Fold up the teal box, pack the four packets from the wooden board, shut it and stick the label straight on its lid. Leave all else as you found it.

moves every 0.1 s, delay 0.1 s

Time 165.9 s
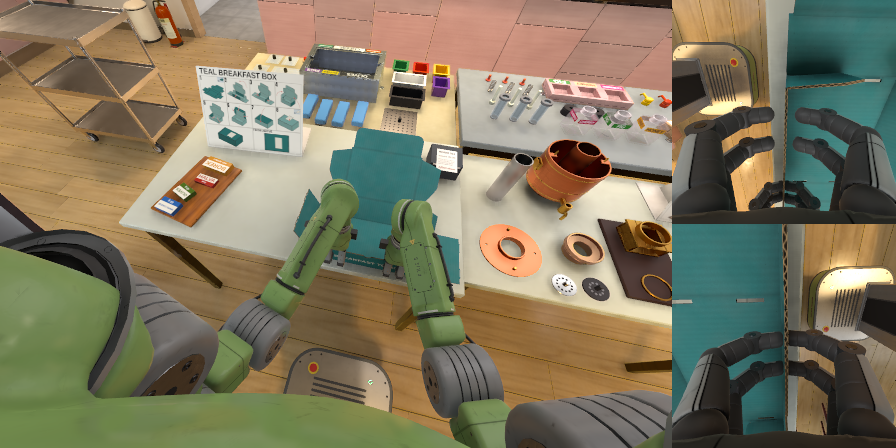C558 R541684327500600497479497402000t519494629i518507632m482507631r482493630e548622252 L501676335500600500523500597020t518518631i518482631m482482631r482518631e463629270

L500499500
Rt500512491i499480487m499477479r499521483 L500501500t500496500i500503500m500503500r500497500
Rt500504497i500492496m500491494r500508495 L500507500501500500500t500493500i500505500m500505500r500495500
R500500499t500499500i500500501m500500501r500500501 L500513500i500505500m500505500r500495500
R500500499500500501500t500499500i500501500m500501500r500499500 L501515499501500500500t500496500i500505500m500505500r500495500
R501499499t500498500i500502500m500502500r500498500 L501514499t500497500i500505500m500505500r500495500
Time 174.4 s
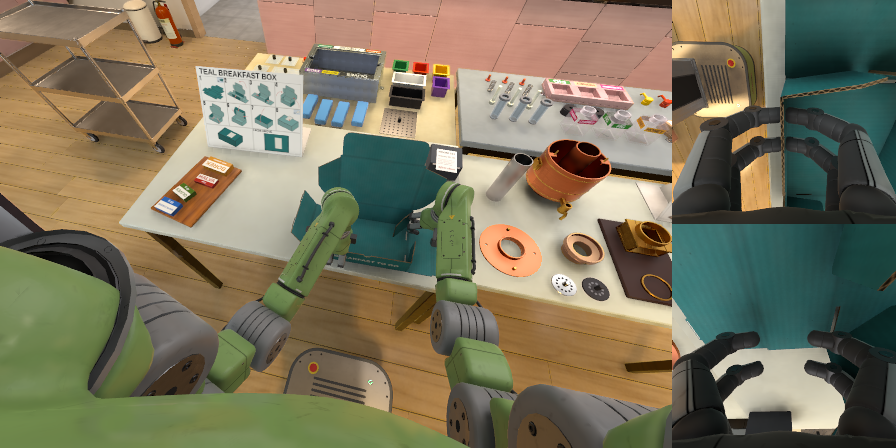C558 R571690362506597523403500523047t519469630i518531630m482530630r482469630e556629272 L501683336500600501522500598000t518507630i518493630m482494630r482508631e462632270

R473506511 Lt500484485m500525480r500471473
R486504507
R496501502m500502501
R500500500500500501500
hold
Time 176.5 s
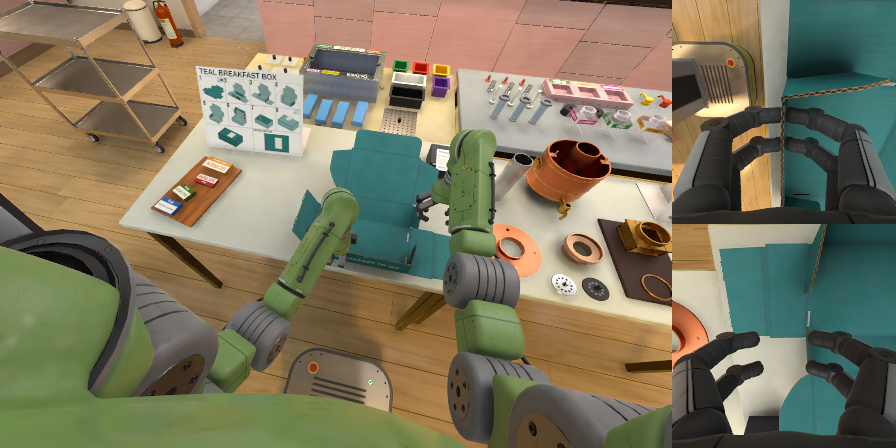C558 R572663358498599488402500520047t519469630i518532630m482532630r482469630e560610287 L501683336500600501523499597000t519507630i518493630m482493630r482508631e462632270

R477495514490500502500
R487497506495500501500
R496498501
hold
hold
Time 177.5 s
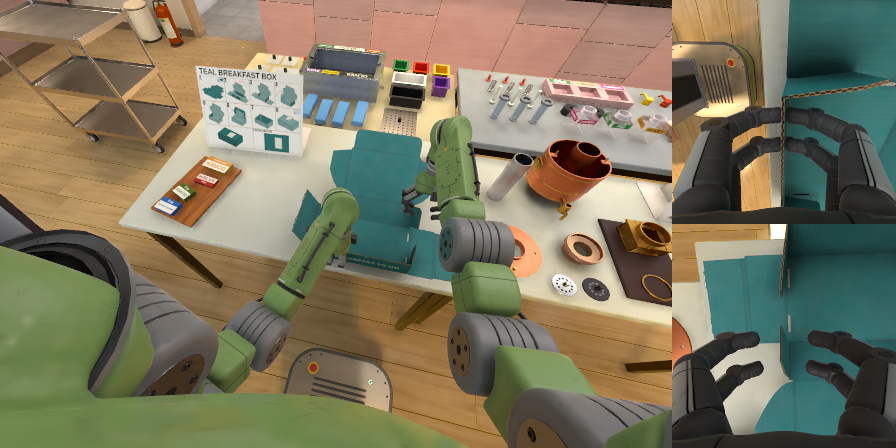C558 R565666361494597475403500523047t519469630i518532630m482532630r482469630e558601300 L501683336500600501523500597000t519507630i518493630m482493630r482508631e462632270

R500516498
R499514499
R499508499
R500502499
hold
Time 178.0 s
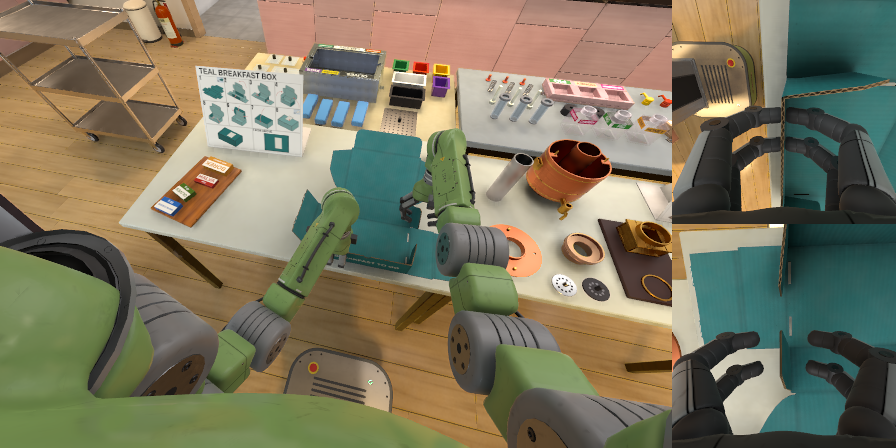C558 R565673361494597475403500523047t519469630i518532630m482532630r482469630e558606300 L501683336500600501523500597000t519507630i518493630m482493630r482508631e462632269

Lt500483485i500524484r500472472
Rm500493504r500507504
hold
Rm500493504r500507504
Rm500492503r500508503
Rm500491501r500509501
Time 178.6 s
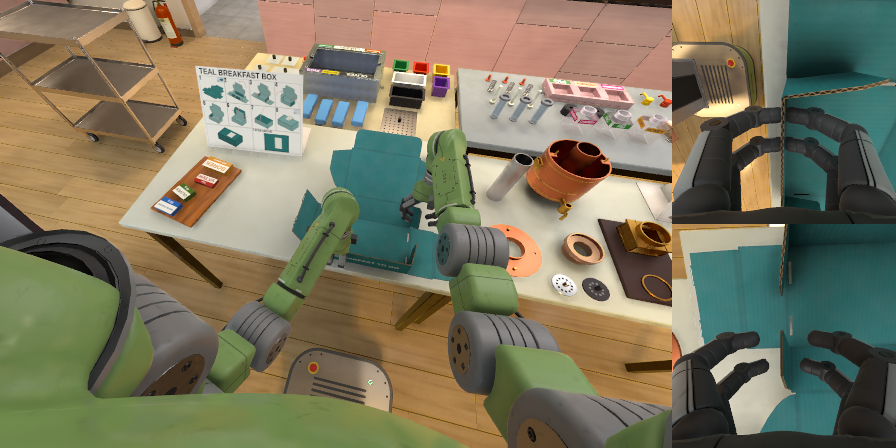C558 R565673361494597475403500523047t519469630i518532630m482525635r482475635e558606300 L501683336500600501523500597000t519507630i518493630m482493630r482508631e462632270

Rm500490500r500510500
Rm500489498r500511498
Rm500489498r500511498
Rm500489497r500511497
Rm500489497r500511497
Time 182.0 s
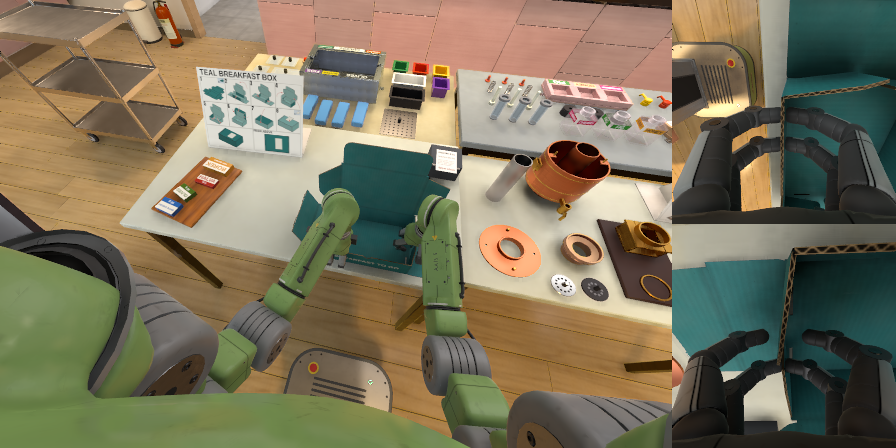C558 R561686345504598518403500523030t519479637i518526634m482507635r482493635e552634257 L501684336500600501523499597000t519507630i518493630m482493630r482508631e462632270

Rt500519498i500490500
Rt500513498i500489498
Ri500489498
hold
Rt499506497i500488497
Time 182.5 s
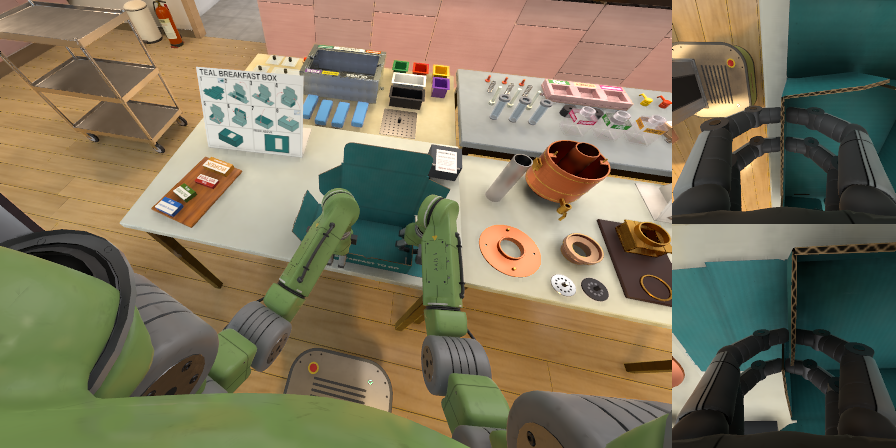C558 R561686345504598518403500523000t519499638i518514636m482507635r482493635e552634257 L501684336500600501523499597000t519507630i518493630m482493630r482508631e462632270

Rt499510493
Rt499511492
Rt499512492 Lt499487488i501519489m501520486r501476479
R498503500t500513491i500489495 L500501499t500495496i500507497m500508496r500491494
R497505500t500514490 L500500499t500501500i500500501m500500501r500500501
R497506500499499500500 Li500499500m500499500r500501500
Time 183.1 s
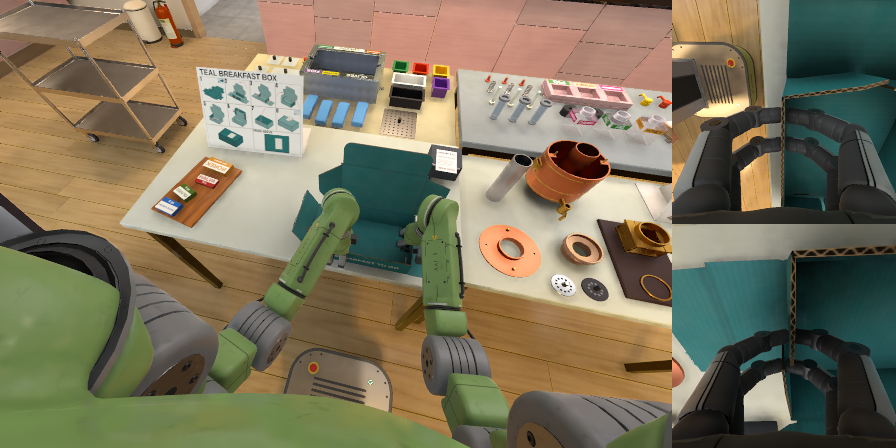C558 R560686345504598518403500523000t518501638i518514637m482506635r482493635e552634258 L501684336500600500523500597000t518507630i518493630m482494630r482508631e463632270

R497507499 L500500499t500502500i500498500m500498500r500502500
R498507499 L500499499t500502499i500497499m500497499r500502499
L500497500t500505499i500494500m500493500r500505499
L500487500t500512500i500489500m500489500r500511499
L500476500t500512500i500488500m500488500r500512499
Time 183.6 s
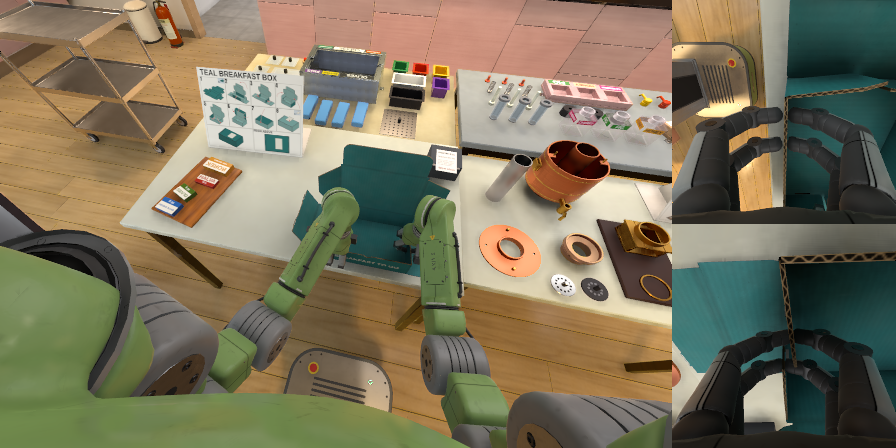C558 R559687345504598518402500522000t517502637i518515636m482506634r482493635e552634258 L501684336500600500523500597006t518511630i518490630m482490630r482512631e463632271

L497464502500499500500t500508501i500491500m500491500r500508500
L493459507t500502500
L481469519
L469484530
L464492536
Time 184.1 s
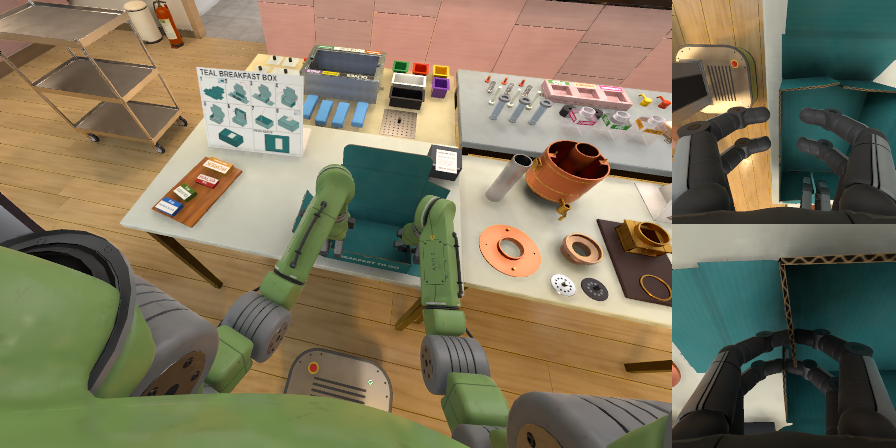C558 R559687346504598518403500522000t517502637i518515636m482506634r482493635e552634258 L497667340500600500522500597029t518522630i518478630m482478630r482522630e463625275

L464495536
L472496534
L482497532
L494499530
L502500529
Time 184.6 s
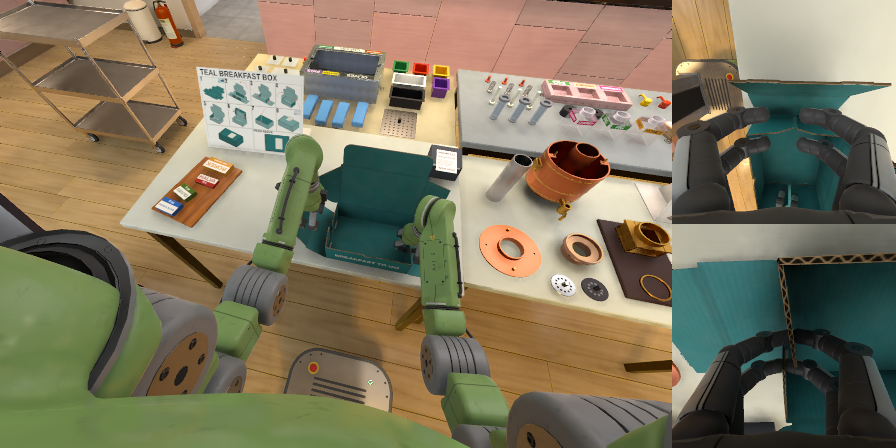C558 R559687345504598518403500522000t517502637i518515636m482506634r482493635e552634258 L481664359501600499522501597029t518522630i518478630m482478630r482522630e462622288

L506500529
R500506499 L507500528
L507500526
L505500522
L503500512
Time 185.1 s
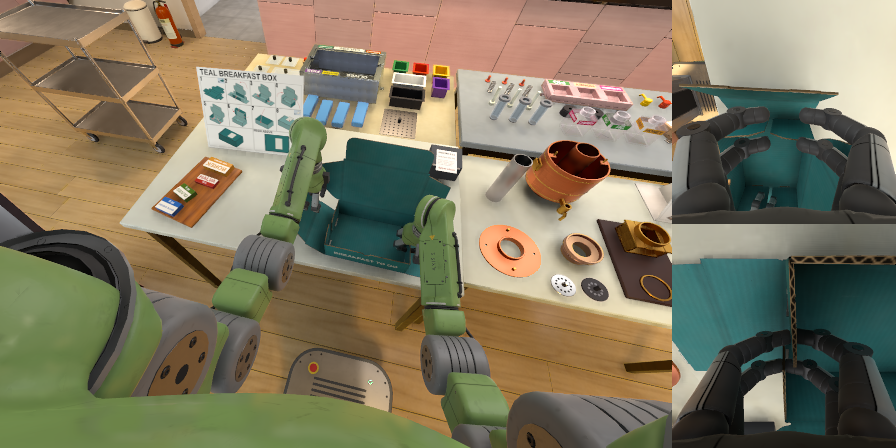C558 R559687346504598518403500522000t517502637i518516637m482506634r482493635e552634258 L483664375500600499522501597029t518522630i518478630m482478630r482522630e465618302

L501500503
Lr500500501
hold
hold
hold
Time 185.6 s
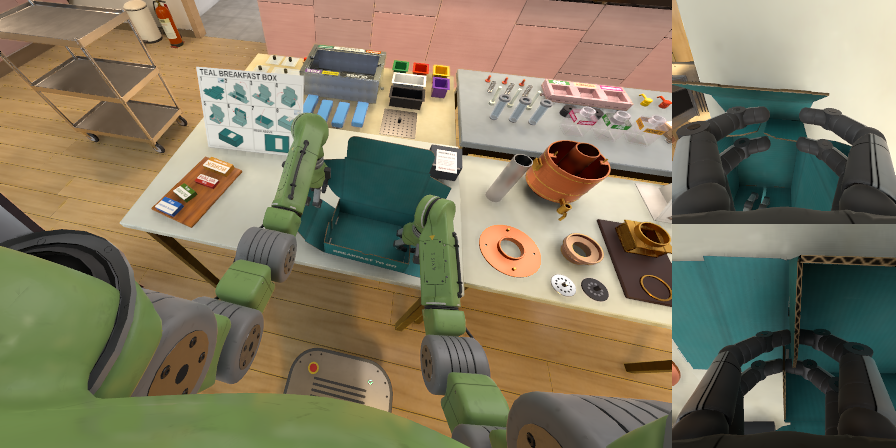C558 R559687346504598518403500522000t518502637i518516637m482506634r482493635e552634258 L484664378500600500522500597029t518522630i518478630m482478630r482522631e466617305

L500500501
L500501501
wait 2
Lr500501499
hold
L498497495499497499500
L494492486498491496500
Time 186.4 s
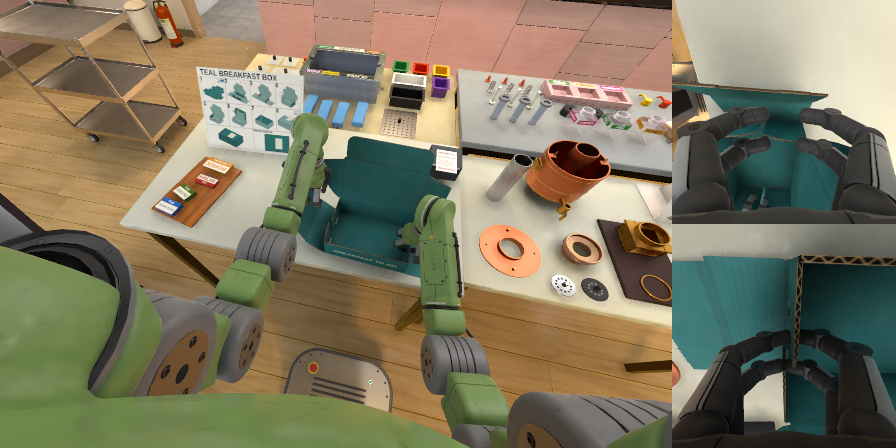C558 R559687346504598518403500522000t518502637i518516637m482506634r482493635e552634258 L483665378500600500522500597029t518522630i518478630m482478630r482522630e466617305

L487490480497482494500
L481491479494474493500
L478495485491470492500
L478500495490468492500
L478503501489467493500
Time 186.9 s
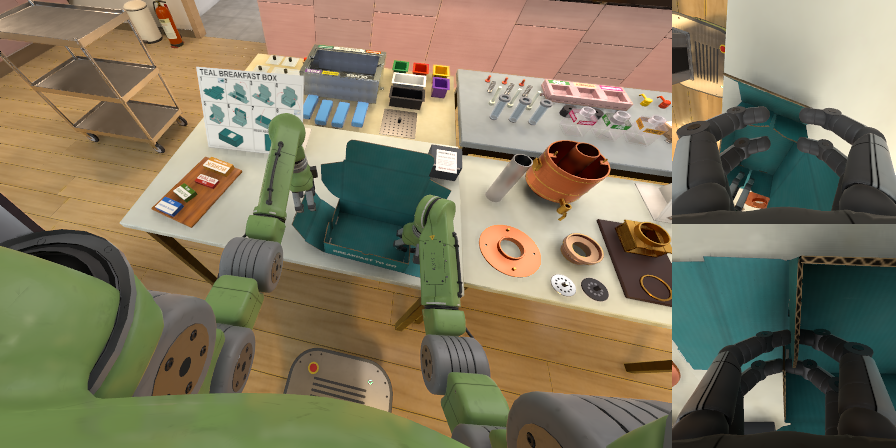C558 R559687346504598518403500522000t517503636i518516637m482506634r482493635e552634258 L476661370512599494486507599029t518522630i518478630m482478630r482523630e459615299

L478504502489468493500
L478504502489468493500e484496507
L478504502489468494500e484497506
L479508502489469494500
L483514501489470493500
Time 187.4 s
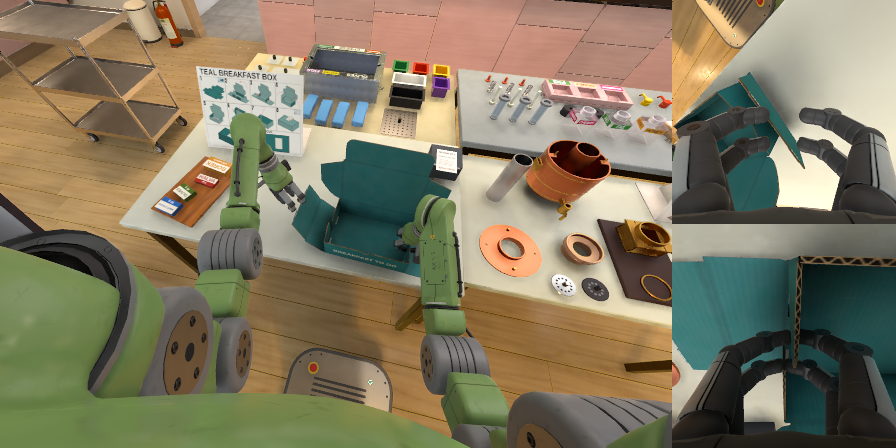C558 R559686346504598518403500522000t517503636i518516637m482506634r482493635e552634258 L464663371531594488434531569029t518522630i518478630m482478630r482523630e450611302

L490525502490474494500
L500539503491481496500
L506543502493487497500
L506535501495491498500
L504522501497494499500
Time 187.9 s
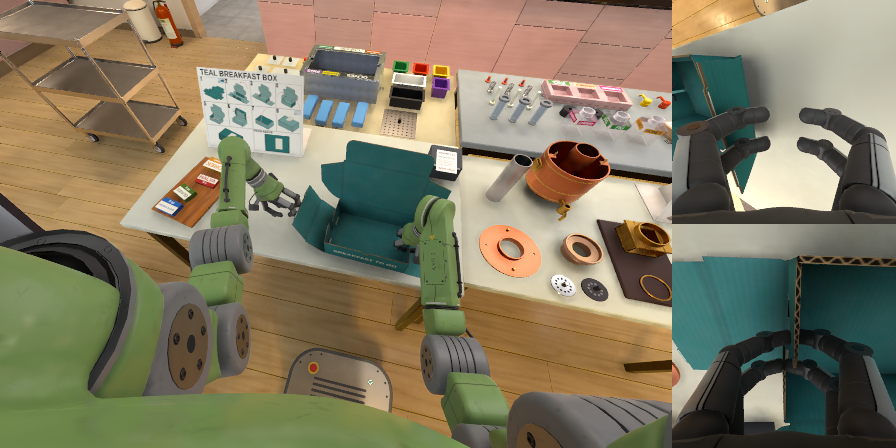C558 R559687346504598518403500522000t517503636i518516637m482506634r482493635e552634258 L461679372546588487417548528029t518522630i518478630m482478630r482523630e445614305

L503509500
L502501499501500500500
hold
hold
hold
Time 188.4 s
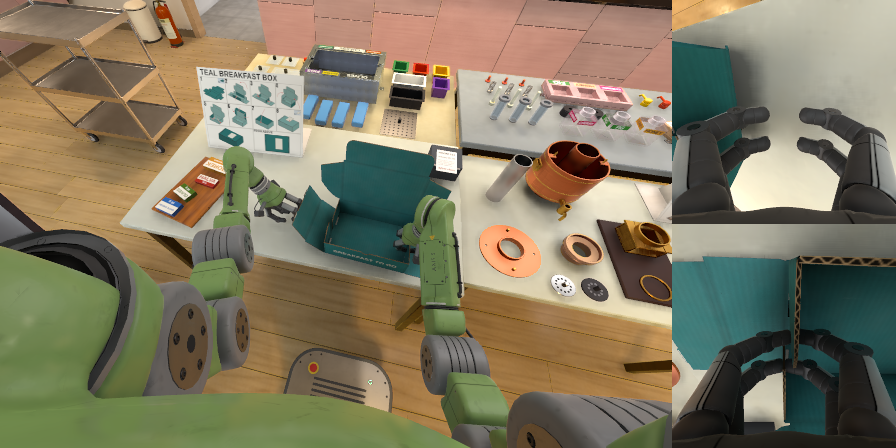C558 R559687346504598518403500522000t517503636i518516637m482506634r482493635e552634258 L462685372548587487416550522029t518522630i518478630m482478630r482523630e445616306

L511497500500501500500
L522494499
L529489496500501500500
L531484493500501500500
L532483492
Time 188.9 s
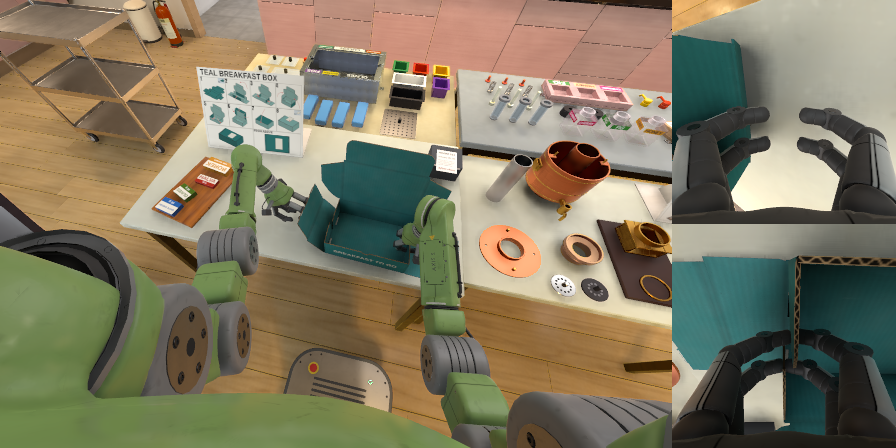C558 R559687345504598518403500522000t517503636i518516637m482506634r482493635e552634258 L470682372548587487417550524029t518522630i518478630m482478630r482523630e448616304

L532484491
L533486490
L533488490
L533489490
L532491490i500500501m500500501
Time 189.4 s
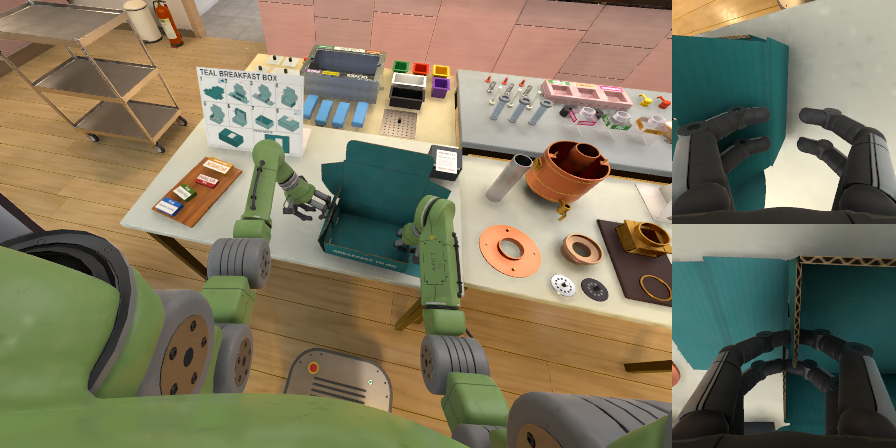C558 R559687346504598518403500522000t517503636i518516637m482506634r482493635e552634258 L489674367548587487417550524028t518522630i518478630m482478630r482523630e456615297

L526501492
L518511495
L509510497
Li500498501
Lm500499501r500500501
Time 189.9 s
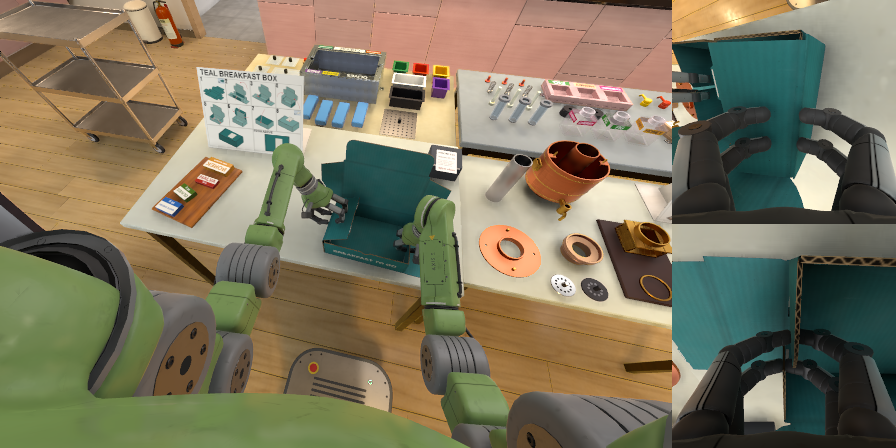C558 R559687346504598518403500522000t517503636i518516637m482506634r482493635e552634258 L499675364548586486417550524028t518522630i518478630m482478631r482522630e459616296

hold
L500504499500500501500t500501501
L500510500501500504500
L501516500502500507500r500501501
L500517499503500512500
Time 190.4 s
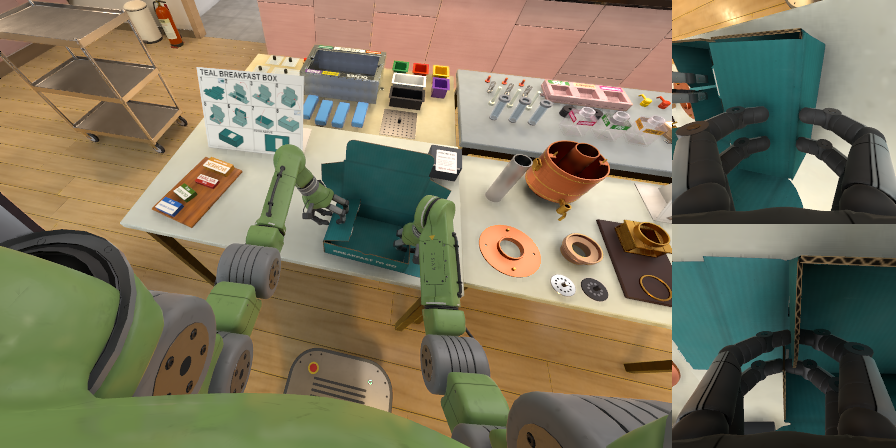C558 R559687346504598518403500522000t517503636i518516637m482506634r482493635e552634258 L499677364545588487415547525030t518522631i518476631m482477631r482522631e460617296

L500515499504500516500
L500516499505500518500i500501501
L500518499505500519500
L500519499505500518500m500501500
L499520500505500516500i500502500
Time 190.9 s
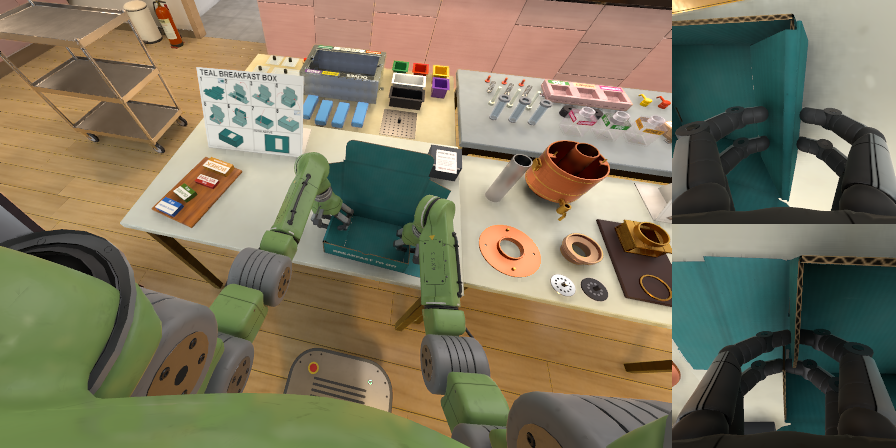C558 R559687346504598518403500522000t517503636i518516637m482506634r482493635e552634258 L499685364518598495406518527031t518523631i518476631m482476631r482522631e466620294

L499521499504500513500m500502499
L499520499503500509500i500502499
L500512500502500505500i500502499
Li500502499
hold
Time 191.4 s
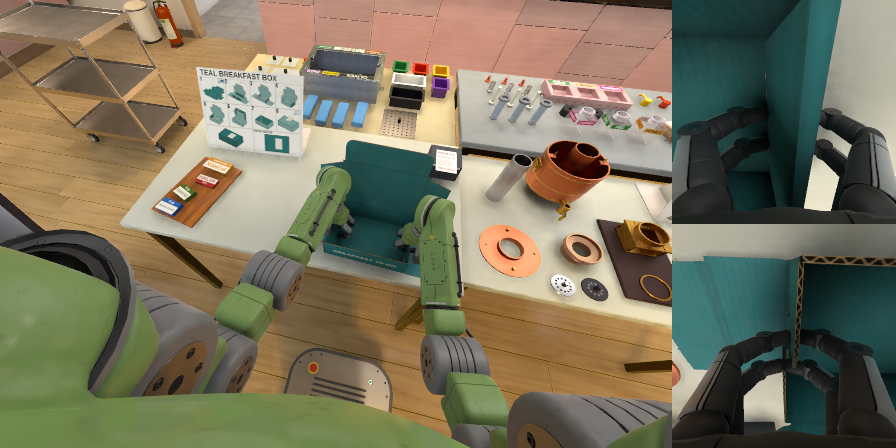C558 R559687346504598518403500522000t517503636i518516637m482506634r482493635e552634258 L498694364500600500404500528029t518523631i518478631m482478630r482522631e469622293

Lm500501500
L499500500501500500500t500497500i500501500r500497500
L499500499503500499500t500495500i500501500m500500501r500494500
L498500499506500498500i500500501m500499500
L497499499508500498500t500496500i500500501r500494500
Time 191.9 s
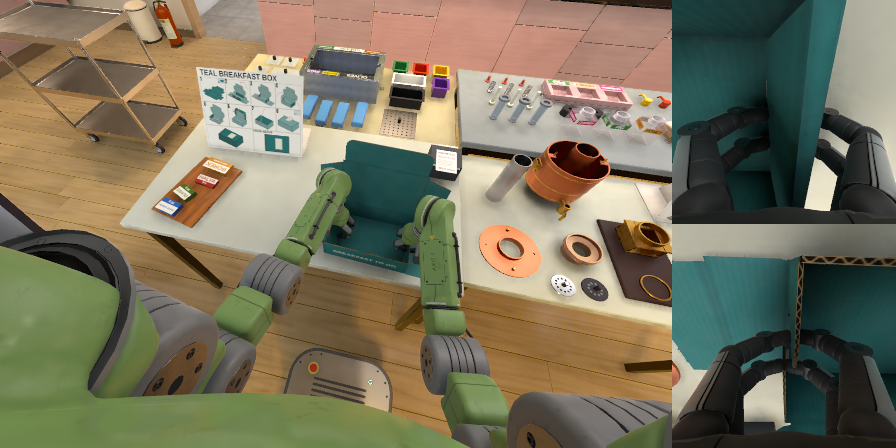C558 R559687346504598518403500522000t517503636i518516637m482506634r482493635e552634258 L498694364501600505404500528025t518519631i518478631m482477631r482519631e468623290

L498499499509500497500t500499498i500506498m500507497r500494497
L498499499509500497500t500492494i500518490m500518491r500484490
L498499499509500498500t500486490i500527483m500527484r500476482
L498498499509500497500t500486491i500525483m500524485r500476482
L499499499509500497500t500491496i500517490m500517490r500480487
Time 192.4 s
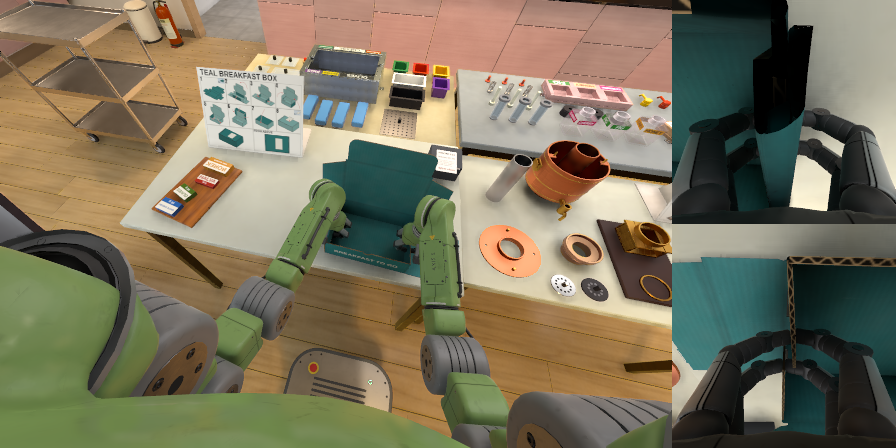C558 R559687346504598518403500522000t517503636i518516637m482506634r482493635e552634258 L497694364506598520404500527006t519511625i518489625m482489626r482511627e465627282

L499499499509500498500t500492496m500517489r500480486
L499499500508501498500m500517487
R500506497499500500500 L499499500506501498500m500518486r500480483
L499499500503500499500m500518485
hold
